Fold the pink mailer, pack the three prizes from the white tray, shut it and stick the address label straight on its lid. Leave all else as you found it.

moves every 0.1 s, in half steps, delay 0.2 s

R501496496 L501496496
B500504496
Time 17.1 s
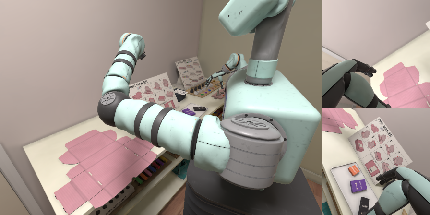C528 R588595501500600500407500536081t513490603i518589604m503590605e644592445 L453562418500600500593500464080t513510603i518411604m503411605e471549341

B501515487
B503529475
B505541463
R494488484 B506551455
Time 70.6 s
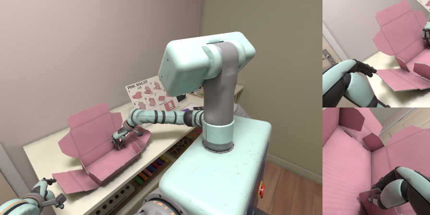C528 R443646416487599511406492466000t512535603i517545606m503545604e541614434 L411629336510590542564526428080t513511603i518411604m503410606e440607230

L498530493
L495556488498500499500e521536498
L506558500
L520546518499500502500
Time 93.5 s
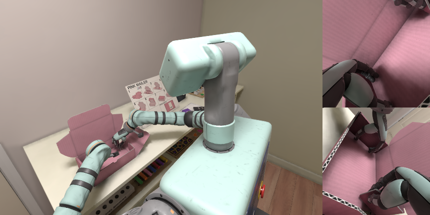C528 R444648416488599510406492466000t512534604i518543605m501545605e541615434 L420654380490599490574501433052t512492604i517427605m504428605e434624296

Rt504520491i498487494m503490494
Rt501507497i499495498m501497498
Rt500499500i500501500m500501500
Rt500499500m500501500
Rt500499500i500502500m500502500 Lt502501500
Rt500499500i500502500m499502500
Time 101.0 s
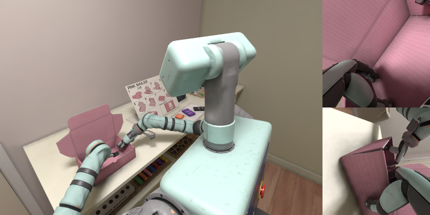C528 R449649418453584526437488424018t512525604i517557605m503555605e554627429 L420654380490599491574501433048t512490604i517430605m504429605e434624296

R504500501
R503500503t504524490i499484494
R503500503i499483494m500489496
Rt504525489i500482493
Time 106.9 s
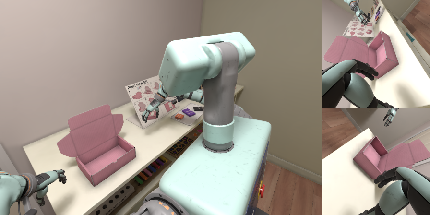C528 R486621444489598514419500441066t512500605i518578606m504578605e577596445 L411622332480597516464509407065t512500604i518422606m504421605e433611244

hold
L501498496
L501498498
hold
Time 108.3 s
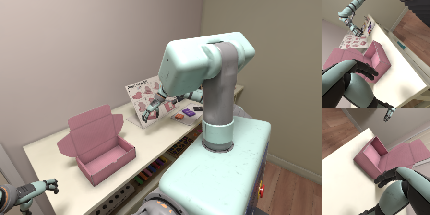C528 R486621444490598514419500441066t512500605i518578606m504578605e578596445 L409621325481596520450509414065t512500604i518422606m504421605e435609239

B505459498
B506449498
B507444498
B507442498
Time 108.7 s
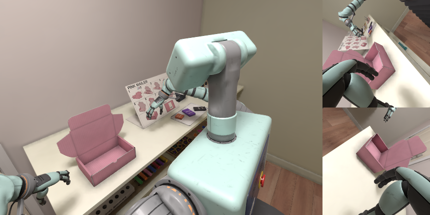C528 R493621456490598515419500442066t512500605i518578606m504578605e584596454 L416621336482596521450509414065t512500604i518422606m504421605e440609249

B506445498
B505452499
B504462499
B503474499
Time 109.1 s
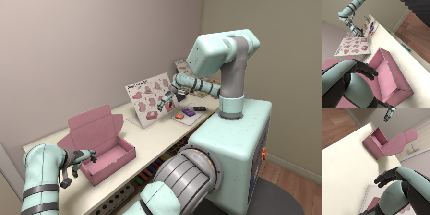C528 R508622478490598514419500442066t512500605i518578606m504578605e598596475 L430621360482596520449508414065t512500604i518422606m504421605e453609270

B502489499
hold
hold
hold
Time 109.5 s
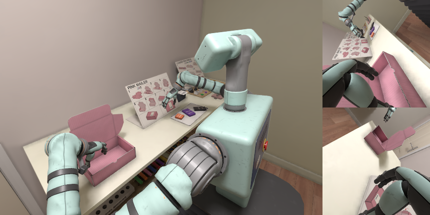C528 R514622487489598514418499442066t512500605i518578606m504578605e604596485 L435621368481596520449508414065t512500604i518422606m504421605e460609280

hold
hold
hold
hold
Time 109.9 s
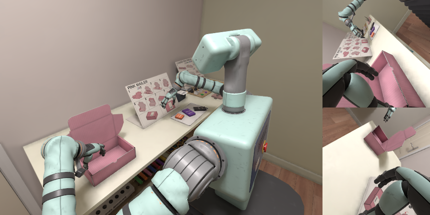C528 R512621485490598514418500442066t512500605i518578606m504578605e604596485 L434621366482596521449509414065t512500604i518422606m504421605e459609280

hold
hold
R526500518t500497500i499503500m500503500
R553502541500502500500
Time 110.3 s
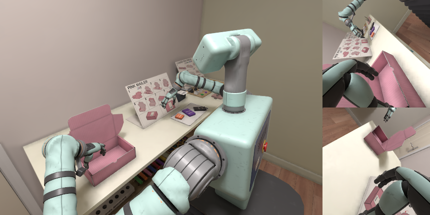C528 R513621485490598514418500442066t512500605i518578606m504578605e604596485 L434621367482596521449509414065t512500604i518422606m504421605e459609280

R573506555i500502500
R583506564500502500500
R588508570500504500500
R590508570501504498500
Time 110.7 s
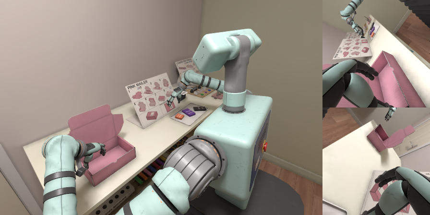C528 R524622495490598514418499443071t512497605i518581606m503581605e613594483 L434621367482596521449509414065t512500604i518422606m504421605e459609280

R590510570
R586518567501502498500
R571542557
R551564540501502498500
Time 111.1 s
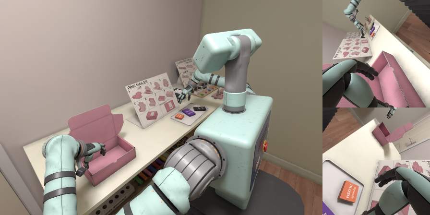C528 R544625511490598514417499445071t512497605i518581606m503581605e624590479 L434621367482596521449509414065t512500604i518422606m504421605e459609280

R527568521
R509558505
R501532498
R501508496
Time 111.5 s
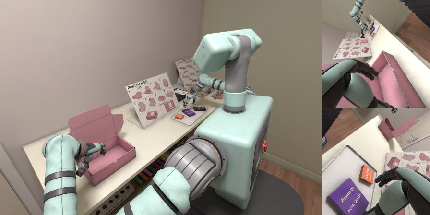C528 R553637518490599514416500446071t512497605i518581606m503581605e627596477 L434621367482596520449509414065t512500604i518422606m504421605e459609280

hold
hold
hold
hold
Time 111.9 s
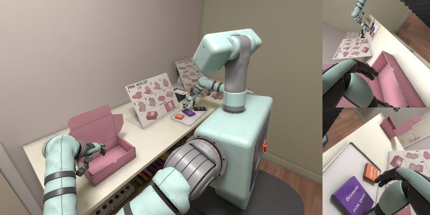C528 R553641518491598515416500446071t512497605i518581606m503581605e627598476 L434621367482596520449509414065t512500604i518422606m504421605e459609280

R501522498500502500500
R501546498
R502550501
R501542498
R501522498
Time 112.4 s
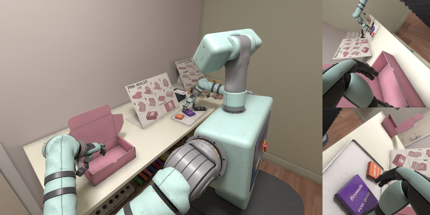C528 R553647518491599514415500447071t512497605i518581606m503581605e626601476 L434621367482596520449509414065t512500604i518422606m504421605e459609280

R501504498
hold
hold
hold
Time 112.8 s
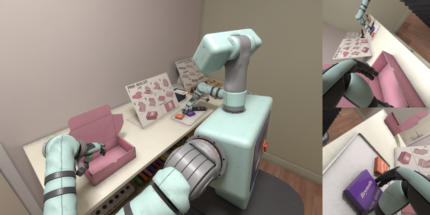C528 R553653518491599515415500447071t512497605i518581606m503581605e625605475 L434621367482596520449509414065t512500604i518422606m504421605e459609280

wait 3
Rt500505500i500496500m500495500
hold
Ri500496500m500495500
Rt500504500i500496500m500495500
Rt500504500i500496500m500495500
Rt500504500i500496500m500495500
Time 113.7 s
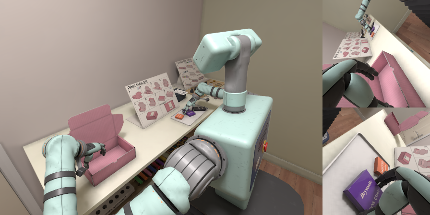C528 R553653518491599515415500447062t513502605i518577606m504576605e625605475 L434621367482596520449509414065t512500604i518422606m504421605e459609280

Rt500499500i500496500m500500499
Ri500496500m500501500
Rt500504500i500499500m500499500
Rt501510500i500498500m500497500
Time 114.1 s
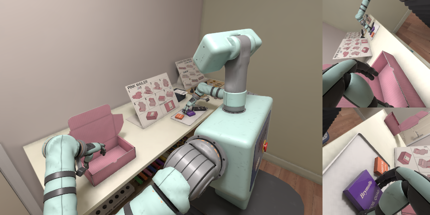C528 R553653518491599515415500447058t513503605i518573606m504573605e625605475 L434621367482596520449509414065t512500604i518422606m504421605e459609280

Rt501511500i500497500m500496500
Ri500496500
R501498498i500495500m500496500
Rt500508500
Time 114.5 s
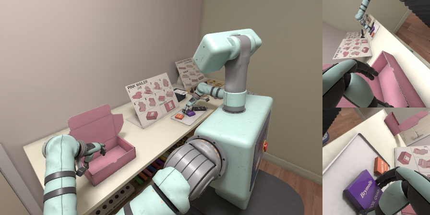C528 R553653518491599515415500447055t513505605i518573605m504573605e625605475 L434621367482596520449509414065t512500604i518422606m504421605e459609280

R502498499
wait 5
R502500499
hold
hold
R499462498
R495424494
R490396485
R481388473499500502500
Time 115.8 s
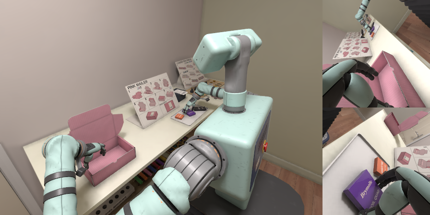C528 R553650518491599515415500447055t513505605i518573605m503573606e625604475 L434621367482596520449509414065t512500604i518422606m504421605e459609280

R456404451499498502500
R432432428500494500500
R416464412500494500500
R409486406499492502500t500509500i499493500
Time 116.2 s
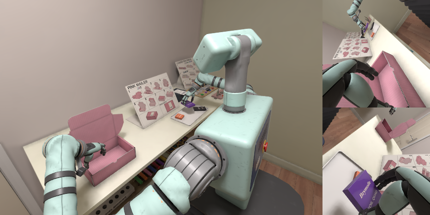C528 R547629512491598515416500446055t513505605i518573605m503572606e627592478 L434621367482596520449508414065t512500604i518422606m504421605e459609280

R408494404499492502500e442530518
R408496404499492502500
R408498404499492502500
R406498403498492501500
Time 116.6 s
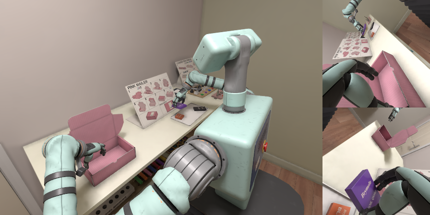C528 R528624493491598515419501442053t512506605i518573605m503570605e618593482 L434621367482596520449508414065t512500604i518422606m504421605e459609280

R404496401498492501500
R406496401499490502500
R406496401499490504500e388528492
R406496401499492504500e384526484
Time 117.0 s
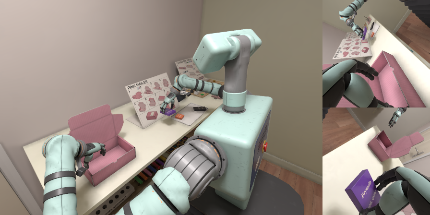C528 R507624472490599514422501437053t512506605i518573605m503570605e599598485 L434621367482596520449508414065t512500604i518422606m504421605e459609280

R408496402499492502500e382518475
R408498402501492502500
R406496401501492502500
R409498400499492502500
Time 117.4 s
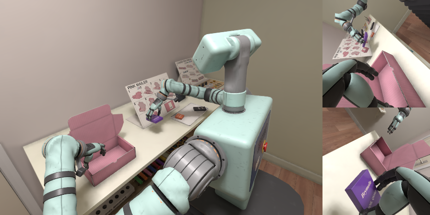C528 R487624451489599513426500433053t512506605i518573605m503570605e574602482 L434621367482596520449508414065t512500604i518422606m504421605e459609280

R409498400499494502500
R411496398499496502500
R413496399499496502500e403496419
R415500402501496502500
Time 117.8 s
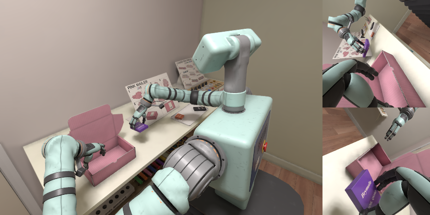C528 R467624430488599512430500429053t512506605i518573605m503570605e550601472 L434621367482596520449509414065t512500604i518422606m504421605e459609280

R422520410501496502500
R434544426
R459568456
R482584484
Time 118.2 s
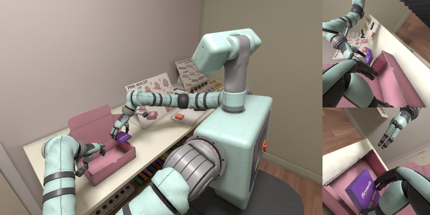C528 R448626409489599512432501427053t512506605i518573605m503570605e531600454 L434621367482596520449509414065t512500604i518422606m504421605e459609280

R495584496
R500572500
R502556501t502509500
R504540501
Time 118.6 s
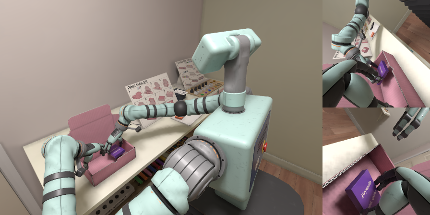C528 R441643404488599512432500427053t512506605i518573605m503570605e528607444 L434621367482596520449509414065t512500604i518422606m504421605e459609280

R504520499t501508500m500497500
hold
R502516501
hold
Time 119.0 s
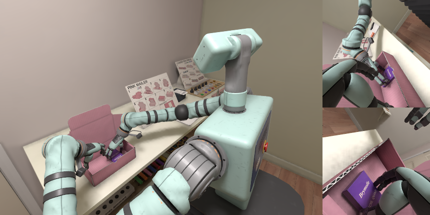C528 R441651404486598511432499427050t512507605i517570605m503570605e530611443 L434621367482596521449509414065t512500604i518422606m504421605e459609280

Rm501498500
Rt501505500i501499501m501501501
Rt501499500i501504500m501506501
Rt501494500i501508500m501509501
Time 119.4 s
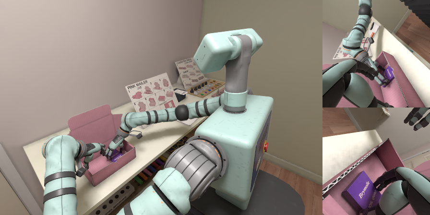C528 R441651403485598511432498427050t512507605i517570605m503569604e530611443 L434621367482596521449509414065t512500604i518422606m504421605e459609281

Rt501494500i501509500m501510501
Ri501507500m501509501
R503502503i501501500
R506470502i500499500m500499500
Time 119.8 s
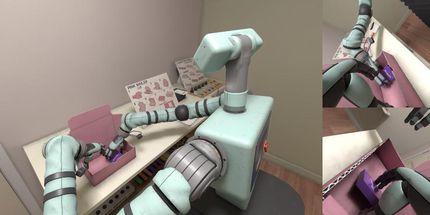C528 R441652403486598511432498427064t513502605i517579605m503578605e530611442 L434621367482596521449509414065t512500604i518422606m504421605e459609280

R507440498
R507414496
R511398499i500499500
R528402519500506500500
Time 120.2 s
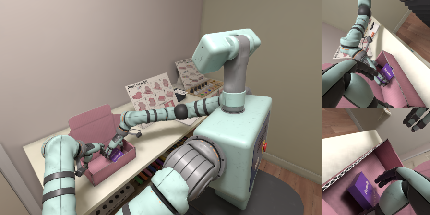C528 R441647404487598512432500427066t513500605i518579605m503579605e529609444 L434621367482596521449509414065t512500604i518422606m504421605e459609280

R551418545499514502500
R574450568499522502500
R588480584498528499500
R593494593498530499500
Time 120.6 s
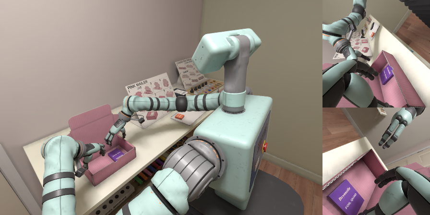C528 R447627408487598513428499430066t513500605i518578605m503579605e531601453 L434621367482596521449509414065t512500604i518422606m504421605e459609280

R593496594500532500500
R589496593500534500500
R588498597499540498500
R587498599499546498500e597496546
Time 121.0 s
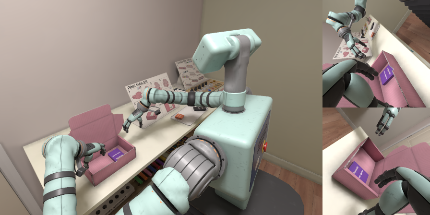C528 R466624427488598515415498448066t513500605i518578605m503579605e550602471 L434621367482596521449509414065t512500604i518422606m504421605e459609280

R585498600501548498500
R582500602501552498500
R582500604501554498500
R582500602501556498500
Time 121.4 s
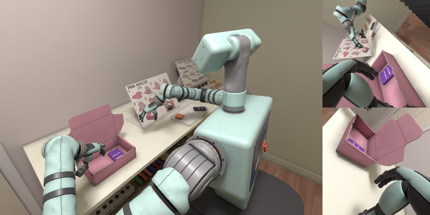C528 R482624446493598517404498474066t513500605i518578605m503579605e571601482 L434621367482596521449509414065t512500604i518422606m504421605e459609280

R585500600501556498500
R585500598501554498500
R588500597499554498500e584470498
R592500596499554498500
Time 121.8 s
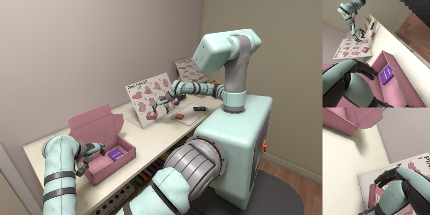C528 R502624471502598518402498519066t513500605i518578605m503579605e592594486 L434621367482596521449509414065t512500604i518422606m504421605e459609280

R595500593501552498500
R597502589501552498500
R600500586500552500500
R602500585500552500500
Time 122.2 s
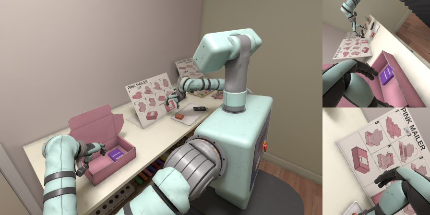C528 R522624491509598515417499555066t513500605i518578605m503579605e611586485 L434621367482596521449509414065t512500604i518422606m504421605e459609280

R603500581501550498500
R604500577501550498500
R607500576501550498500
R607500576501548498500
